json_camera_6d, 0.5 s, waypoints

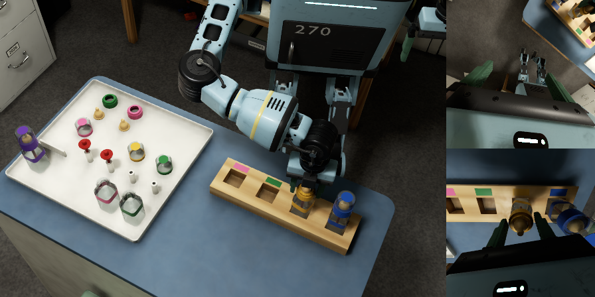R 209 105 1299, -1 59 81, 97 21 -14, 55. L 474 -207 1174, -1 59 80, -99 -10 7, 110. Base. Camera 2019, 0 -59 -81
{"right": {"position": [0.209, 0.105, 1.299], "rotation": [0.255, -0.778, 0.575, 0.967, 0.210, -0.144], "gripper": 0.055}, "left": {"position": [0.474, -0.207, 1.174], "rotation": [-0.122, 0.798, -0.590, -0.993, -0.103, 0.066], "gripper": 0.110}, "base": [0.000, 0.000, 0.000]}

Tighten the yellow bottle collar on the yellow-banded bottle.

{"right": {"position": [0.209, 0.105, 1.299], "rotation": [0.313, -0.764, 0.564, 0.950, 0.258, -0.179], "gripper": 0.038}, "left": {"position": [0.474, -0.207, 1.175], "rotation": [-0.122, 0.798, -0.590, -0.992, -0.103, 0.066], "gripper": 0.110}, "base": [0.000, 0.000, 0.000]}
